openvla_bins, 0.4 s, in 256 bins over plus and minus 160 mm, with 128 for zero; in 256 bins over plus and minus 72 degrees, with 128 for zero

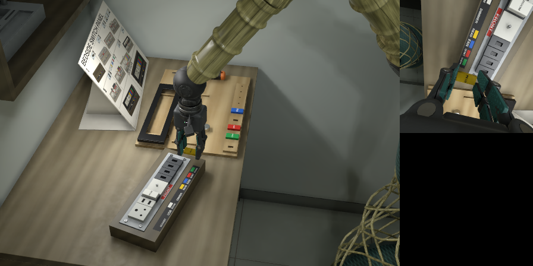R -25 42 1444, 0 75 66, -95 -21 24, 41. Base. Camera 1868, 0 -76 -65

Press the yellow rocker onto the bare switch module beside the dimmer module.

80 154 98 128 133 132 71 128 128 128
